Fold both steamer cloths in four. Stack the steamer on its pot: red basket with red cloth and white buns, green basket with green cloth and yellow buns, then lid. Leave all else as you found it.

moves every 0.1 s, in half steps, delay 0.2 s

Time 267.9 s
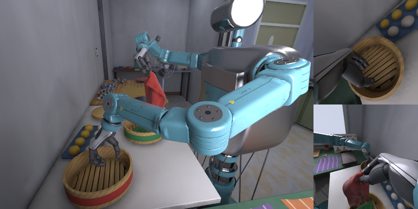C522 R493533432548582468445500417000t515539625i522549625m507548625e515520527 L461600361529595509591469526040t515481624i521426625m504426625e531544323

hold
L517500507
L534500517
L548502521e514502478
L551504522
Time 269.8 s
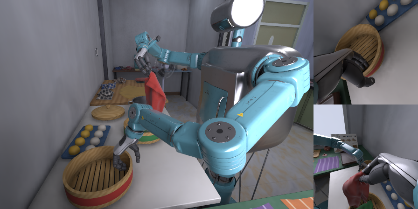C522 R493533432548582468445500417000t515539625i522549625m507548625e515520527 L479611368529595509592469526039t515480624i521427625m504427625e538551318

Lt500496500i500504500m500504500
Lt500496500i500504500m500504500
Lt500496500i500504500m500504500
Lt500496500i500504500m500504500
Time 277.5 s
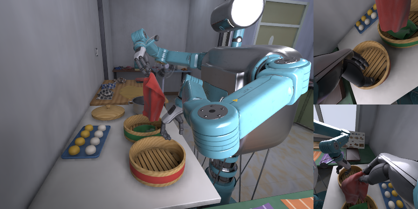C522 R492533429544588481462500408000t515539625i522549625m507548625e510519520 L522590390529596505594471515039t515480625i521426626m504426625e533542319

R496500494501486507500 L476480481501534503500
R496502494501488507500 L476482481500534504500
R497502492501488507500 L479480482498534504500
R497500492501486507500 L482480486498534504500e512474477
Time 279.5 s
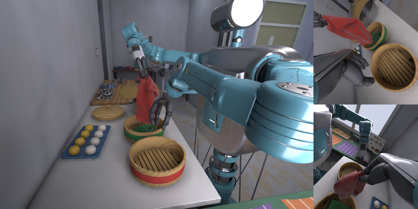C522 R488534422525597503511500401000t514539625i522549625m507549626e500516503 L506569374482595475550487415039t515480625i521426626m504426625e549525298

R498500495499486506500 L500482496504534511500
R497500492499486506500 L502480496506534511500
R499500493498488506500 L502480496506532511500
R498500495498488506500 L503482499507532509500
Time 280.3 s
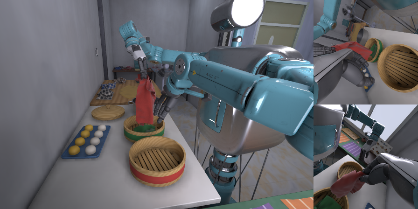C522 R487535419516599504529500404000t514540625i522549625m507550626e499516497 L505561373459591496506499400039t515480625i521426626m504426625e560524291

R498500495498488504500 L502484501504530511500
R500502496498488504500 L501486503504530511500
R499502497498490504500 L502486505504528511500
R499500497498490504500 L502486505505526509500
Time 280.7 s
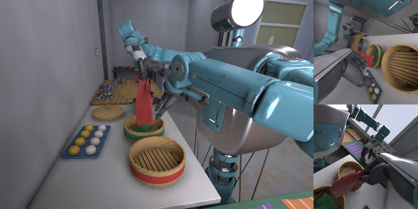C522 R486535418512599505538500407000t514540625i522549625m507550626e498516494 L506558374453588509484502401039t515480625i521426626m504426625e563525289

R499500497498490504500 L502486505505526509500
R498500495498490504500 L502488505505526509500
R498500495498492504500 L502488505504524511500e497500501
R499500497498492504500 L504488506504524511500
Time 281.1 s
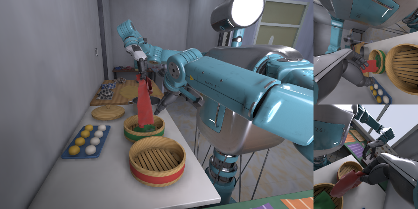C522 R486535418510599505544500410000t514540625i522549625m507550626e498516493 L506555376450584522466504406039t515480625i521426626m504426625e563526290

R499500497498492504500 L504488506505522509500
R499500497498492504500 L503490508503522508500
R499502497499492502500 L501490507503520508500
R499502497499492502500 L504490506503520508500
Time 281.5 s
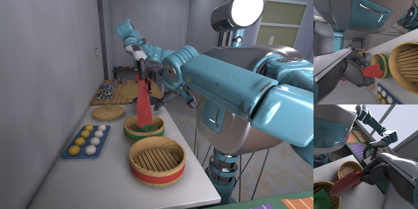C522 R485535417507600504549500413000t514540625i522549625m507550626e497516491 L507552377449579533450504413039t515480625i521426626m504426625e563527290

R499500497499492502500 L504490506503520508500
R499500497498494504500 L503490508503520508500
R501500498498494504500 L503490508504518506500
R501500498497494501500 L505492509504518506500
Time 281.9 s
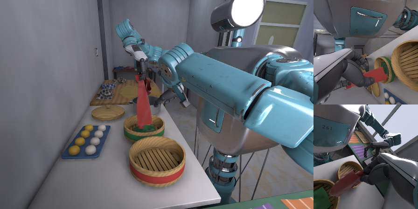C522 R485535416505600504554500416000t513540625i522549625m507550626e497516490 L507550379450575542438502422039t515480625i521426626m504426625e561528291

R499500497497492501500 L505492509503518508500
R498500499499492502500e501496498 L503492508503518508500
Re500490500 L502494505502514505500
R500500500 L502496505501508503500
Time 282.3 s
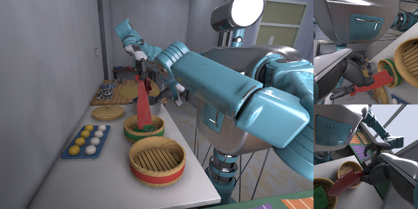C522 R485535416503600502558500419000t513540625i522549625m507550626e497517489 L508548381452572551428501431039t515480625i521426626m504426625e558529292

L501498503
hold
hold
hold
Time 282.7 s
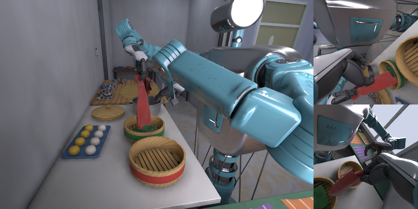C522 R485535416503600502559500420000t513540625i522549625m507550626e497516489 L509547382454571554424500435039t515480625i521426626m504426625e557530293

hold
hold
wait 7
L494492508502508501500t500495500i500504500m500502500e485494509
L488486519506516502500i500506500m500505500e471496518
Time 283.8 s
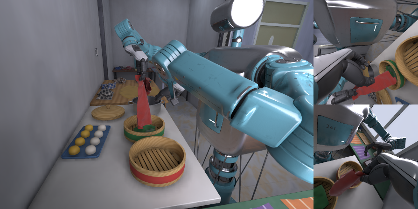C522 R485535416503600502559500419000t513540625i522549625m507550626e497516489 L509547382453571553425500434039t515480625i521426626m504426625e557530293

L482482527507520505500
L481484529507522505500t501494499i500503499m500501500
L479484532508524506500t500499500i500501500m500501500
L480486537509526504500
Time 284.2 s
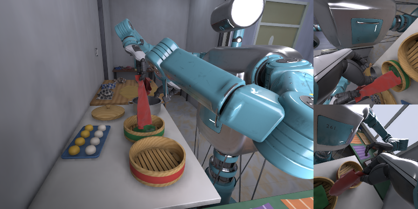C522 R485535416503600502559500419000t513540625i522549625m507550626e497516489 L507545385457568559419500442031t515476625i521431626m504430625e552530296

L476488540507526503500t500502500
L475490543507524505500
L474494545507522505500
L475498548507520503500e458498552
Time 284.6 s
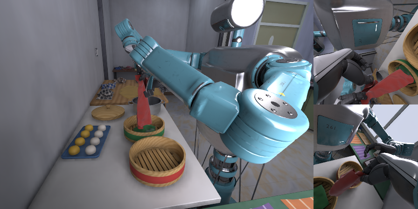C522 R485535416503600502559500419000t513540625i522549625m507550626e497515489 L503542393468563570410501457028t515475625i521431626m504431625e542531305

L475502548507518503500
L477506547506514502500
L482512542504510502500
L485518539502506501500
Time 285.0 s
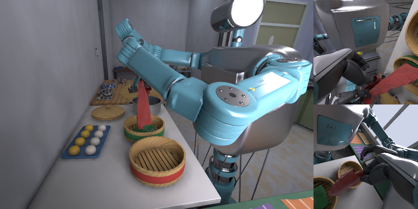C522 R485535416503600502559500419000t513540625i522549625m507550626e497515489 L498541403477559578404500472029t515475624i521432626m504431625e533531316

L489520535
L491520531
L493518527
L496516524
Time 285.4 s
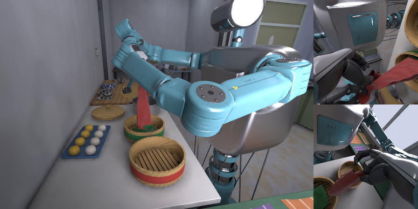C522 R485535416503600502559500419000t513540625i522549625m507550626e497515489 L495544412482557580403500477029t515475624i521432626m504431625e528533324

L498510514
hold
hold
hold
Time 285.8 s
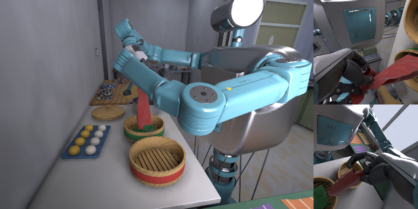C522 R485535416503600502559500419000t513540625i522549625m507550626e497515489 L494547416481557580403500477029t515475624i521432626m504431625e526535328

hold
L500500500500502500500
hold
hold
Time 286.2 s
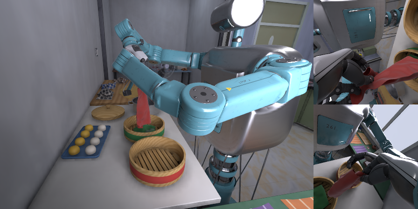C522 R485535416503600502559500419000t513540625i522549625m507550626e497515489 L494547416481557580403500477029t515475624i521432626m504431625e526535328

hold
hold
hold
hold
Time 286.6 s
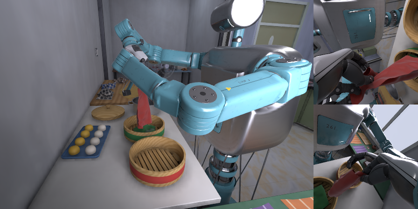C522 R485535416503600502559500419000t513540625i522549625m507550626e497515489 L494547416482557580403500478029t515475624i521432626m504431625e526535328

hold
hold
hold
hold
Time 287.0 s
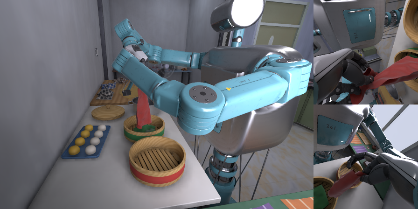C522 R485535416503600502559500419000t513540625i522549625m507550626e497515489 L494547416482557580403500478029t515475624i521432626m504431625e526535328

hold
hold
hold
hold
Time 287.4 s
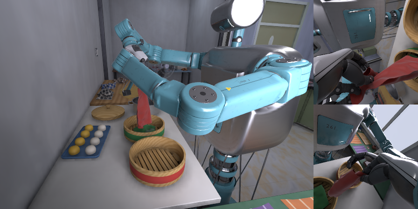C522 R485535416503600502559500419000t513540625i522549625m507550626e497515489 L494547416482557580403500478029t515475624i521432626m504431625e526535328

hold
hold
hold
hold
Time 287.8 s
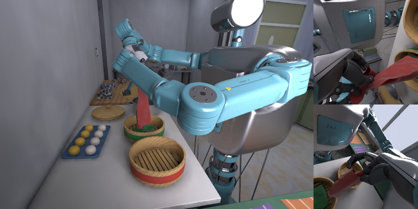C522 R485535416503600502559500419000t513540625i522549625m507550626e497515489 L494547416482557580403500478029t515475624i521432626m504431625e526535328

L501504498t500497500i500504500m500503500
L501508498t500495500i500506500m500505500e502498494
Lt500495500i500506500
Lt500496500i500506500m500505500
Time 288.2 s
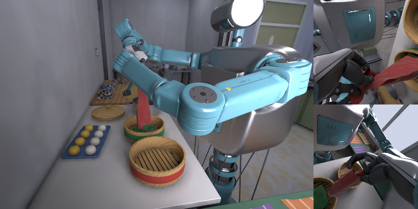C522 R485535416503600502559500419000t513540625i522549625m507550626e497515489 L494548416482557580403500478026t515474624i521433626m504432625e526535328

Lt500496500i500506500m500505500
Lt500496500i500506500m500505500
Lt500496500i500507499m500505500
Lt500496500i500507499m500505500
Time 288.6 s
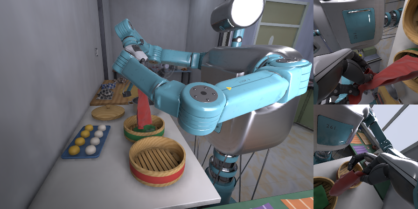C522 R485535416503600502559500419000t513540625i522549625m507550626e497515489 L494548416482557580403500478014t515469624i521441626m504439625e527535328

Lt500496500i500506500m500505500
Lt500495500i500505500m500505500
Lt500495500i500505499m500505500
Lt500495500i500505498m500505500
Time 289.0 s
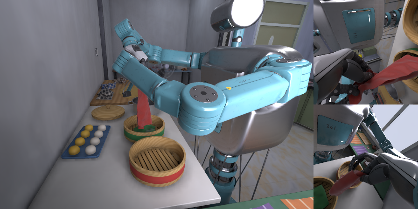C522 R485535416503600502559500419000t513540625i522549625m507550626e497515489 L494548416482557580403500478003t515464624i521448626m504445625e527535328

Lt500493500m500505500
Lt500497499m500506500
Lt501486495i499508497m501504498
Lt503476490i498516493m501507495
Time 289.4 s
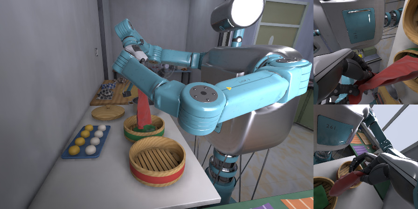C522 R485535416503600502559500419000t513540625i522549625m507550626e497515489 L494548416482557580403500478000t514463626i522449626m504449626e527535328

Lt504467486i497520491m501509494
hold
hold
hold
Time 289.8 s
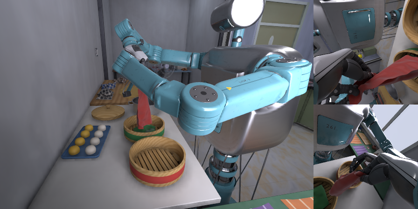C522 R485535416503600502559500419000t513540625i522549625m507550626e497515489 L494548416482557580403500478000t514462625i520450625m504451625e527535328

hold
Li497520490
hold
hold
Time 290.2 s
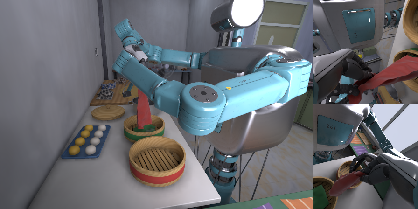C522 R485535416503600502559500419000t513540625i522549625m507550626e497515489 L494548416482557580403500478000t514462625i521451625m504451625e527535328

hold
hold
hold
hold
hold
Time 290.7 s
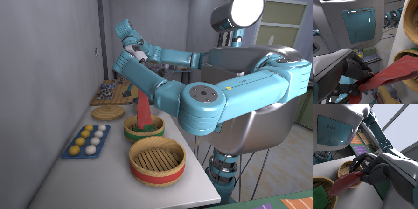C522 R485535416503600502559500419000t513540625i522549625m507550626e497515489 L494548416482557580403500478000t514461625i522451625m504451625e527535328

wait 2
R500500500500506500500 L505496498496496500500
R499500497501512498500 L512492497492492499500
R499500497502516496500 L515488496490490498500
R498500499502516496500 L515490496489490495500
R500500500502516496500 L515490496489490495500
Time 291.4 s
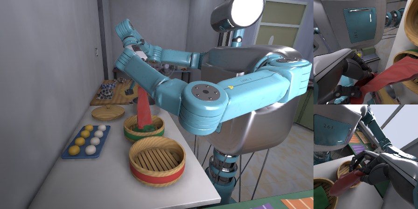C522 R485535416504600503555500416000t513540625i522549625m507550626e497515489 L495547416479560577403500474000t514461625i522451625m504451625e527534326

R500500500502516496500 L515490496489490495500
R499500497501518498500 L514488493488488497500
R499500497501518498500 L513488490486488496500
R500500496501518498500 L511490490487486494500
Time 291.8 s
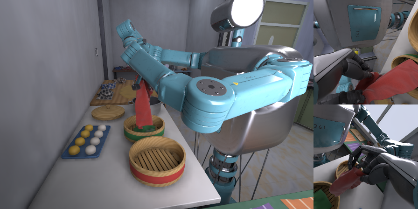C522 R485535416507600503545500411000t514540625i522549625m507550626e497516491 L498545414476567570406500467000t514461625i522451625m504451625e528530323

R500500496501518498500 L509490489487484494500
R499500493499518497500 L508492486485484494500
R500500489499518497500 L509492484485482494500e510468482
R502502486497518497500 L507492483485480494500
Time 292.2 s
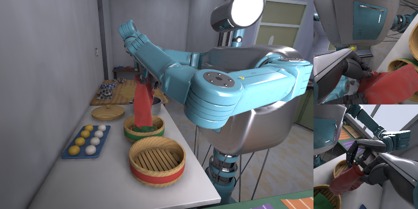C522 R485535415509600503533500405000t514540625i522549625m507550626e498516493 L500543412471574560410500457000t514461625i522451625m504451625e529526320

R501502483497518497500 L507490483485478494500
R502504481497518497500 L507492483485476494500
R501504477497518497500 L506492481486476492500
R503504473497518497500 L508492477486476492500t505469486
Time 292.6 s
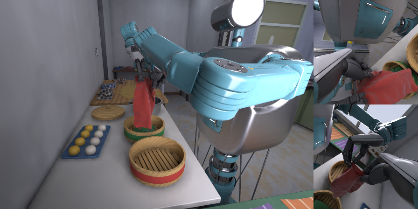C522 R485536411511599500520498402000t514540625i522549625m507550626e498516494 L501542408466581547417498444000t514461625i522451625m504451625e531520317

R504504471496518498500 L508494477486476492500
R505504469494518498500 L507496475484476491500
R505504469494518498500 L507496473484476491500
R505504467494518498500 L506496470486476492500
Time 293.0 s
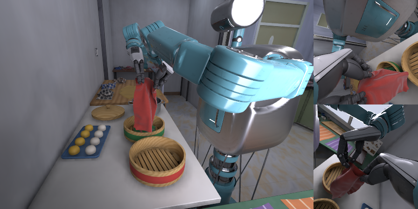C522 R486537406513599496507495400000t514540625i522549625m507550626e498516494 L503541403464587533428496431000t514461625i522451625m504451625e534515314

R505502467496518498500 L507496468486478492500e518472484
R506502466496516498500 L508496466487480490500
R506504466496516500500e497490486 L510496463489480491500
R507504464496516500500e498490488 L509498460489480491500
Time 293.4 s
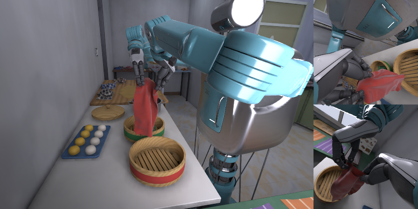C522 R487537399514599492495492400000t514540625i522549625m507550626e497517492 L504540396465592517440493420000t514461625i522451625m504451625e537510311

R508504462496516500500e497492481 L508498457488482493500
R509504460496514500500e497494481 L507498459491484492500
R508504462496514500500 L507498459491484492500
R508502462495512502500 L507500459491484492500
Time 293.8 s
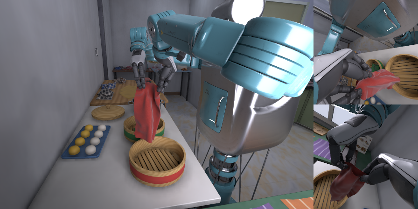C522 R488538391513598487484490402000t514540625i522549625m507549626e497515489 L506540387469595505451489414000t514461625i522451625m504451625e541506307

R509502465495512502500 L507498459492486494500
R509502465495510502500 L506498461492486494500
R508504466497510501500 L505498463493488495500
R508504466497510501500 L505500463494488493500e523492486
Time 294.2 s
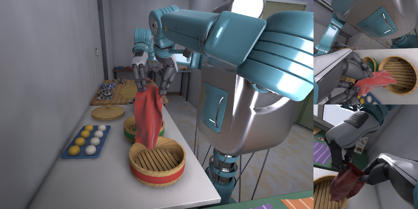C522 R490539383511598483475486404000t514540625i522549625m507549626e496514484 L508540378474597497460486409000t514461625i522451625m504451625e545505303

R507502468497510503500 L504500465494488493500
R507502468495508502500 L504500465494488493500
R506504472496508500500 L505500469495490496500
R503504482 L502500479497494497500
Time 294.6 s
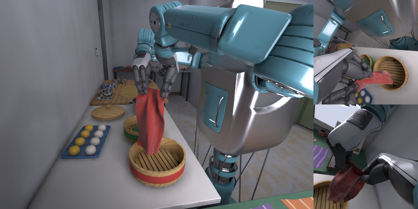C522 R491539376508598480469484406000t514540625i522549625m507549626e496513479 L509539370479597490467484407000t514461625i522451625m504451625e549504300

hold
hold
hold
hold
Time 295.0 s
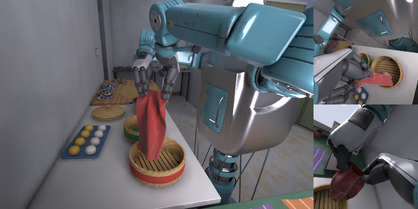C522 R492540373508597479467483407000t514540625i522549625m507549626e496513477 L510540367482598488471483406000t513461625i522451625m504451625e552504298

hold
hold
hold
hold
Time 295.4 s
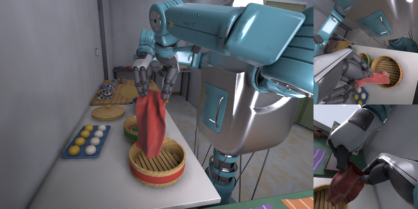C522 R492540373508597479467483407000t514540625i522549625m507549626e496513477 L510540367482598488470483406000t513461625i522451625m504451625e552504298

hold
hold
hold
hold
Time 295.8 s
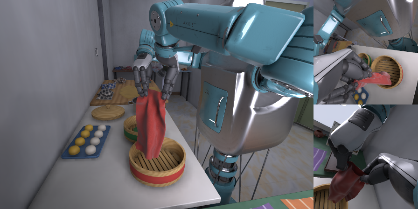C522 R492540373508597479467483407000t514540625i522549625m507549626e496513477 L510540367482598488470483406000t513461625i522451625m504451625e552504298

hold
hold
hold
hold
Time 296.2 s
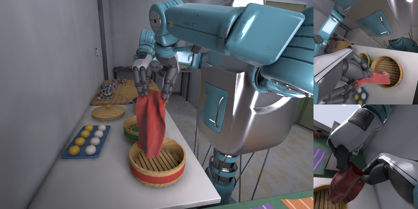C522 R492540373508597479467483407000t514540625i522549625m507549626e496513477 L510540367482598488470483406000t513461625i522451625m504451625e552504298

hold
hold
hold
hold
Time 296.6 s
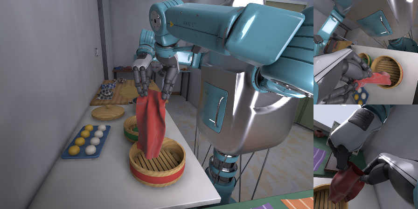C522 R492540373508597479467483407000t514540625i522549625m507549626e496513477 L510540367482598488470483406000t513461625i522451625m504451625e552504298

hold
hold
hold
hold
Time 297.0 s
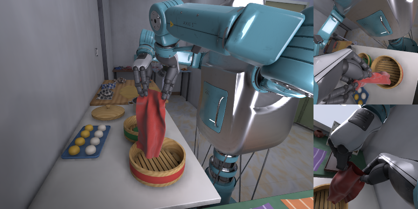C522 R492540373508597479467483407000t514540625i522549625m507549626e496513477 L510540367482598488470483406000t513461625i522451625m504451625e552504298

hold
hold
hold
hold
